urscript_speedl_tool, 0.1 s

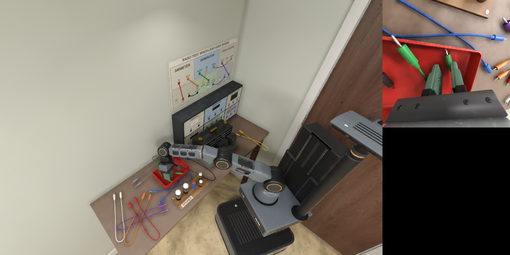R -133 1011 640, 7 92 -37, -41 -31 -86, 21. Base. Camera 1039, 1 68 73, 100 -1 0

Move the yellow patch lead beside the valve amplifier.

speedl(in_tool([0.019, 0.014, -0.054, -0.06, -0.07, 0.03]), a=5)
rq_move(199)
set_base([0.000, 0.000, 0.00])
